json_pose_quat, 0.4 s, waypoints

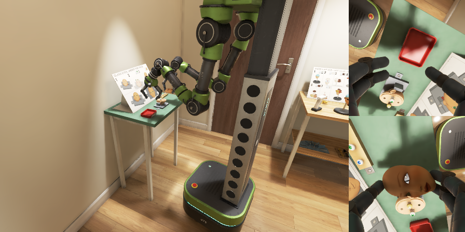R 539 -51 903, 0 0 -100, -100 4 0, 71, tips 0 -45 145, 12 44 147, -12 43 147. L 489 208 928, 0 0 -100, 87 50 0, 54, tips 0 37 136, 12 -34 136, -12 -34 136. Base. Camera -299 1049 1381, 52 -72 -46, -81 -59 1
{"right": {"position": [0.539, -0.051, 0.903], "rotation": [0.000, -0.692, 0.722, 0.002], "gripper": 0.071, "thumb": [0.000, -0.045, 0.145], "index": [0.012, 0.044, 0.147], "middle": [-0.012, 0.043, 0.147]}, "left": {"position": [0.489, 0.208, 0.928], "rotation": [0.002, -0.501, -0.865, -0.001], "gripper": 0.054, "thumb": [0.000, 0.037, 0.136], "index": [0.012, -0.034, 0.136], "middle": [-0.012, -0.034, 0.136]}, "base": [0.000, 0.000, 0.000]}

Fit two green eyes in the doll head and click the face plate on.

{"right": {"position": [0.535, -0.150, 0.867], "rotation": [-0.002, -0.608, 0.794, 0.001], "gripper": 0.056, "thumb": [0.000, -0.019, 0.140], "index": [0.012, 0.022, 0.144], "middle": [-0.012, 0.022, 0.144]}, "left": {"position": [0.520, 0.121, 0.933], "rotation": [-0.001, -0.586, -0.810, 0.002], "gripper": 0.025, "thumb": [0.000, 0.023, 0.130], "index": [0.012, -0.021, 0.131], "middle": [-0.012, -0.021, 0.131]}}
